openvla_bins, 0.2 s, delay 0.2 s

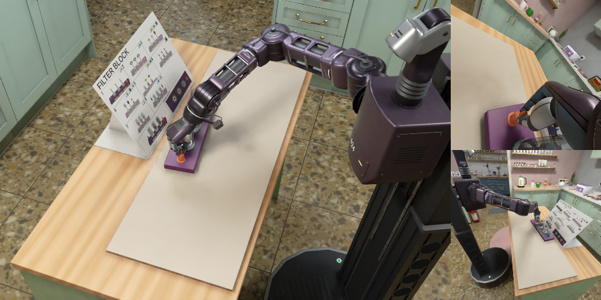R -135 6 1477, -5 68 74, -87 34 -37, 0, tips 12 30 105, 14 45 106, 6 38 53, -9 35 47, -18 35 43. Base. Camera 1168, 4 -68 -74

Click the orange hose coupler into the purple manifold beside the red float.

128 126 126 128 128 128 1 128 128 128 128 128 128 128 128 128 128 128 128 128 128 128 128 128 128
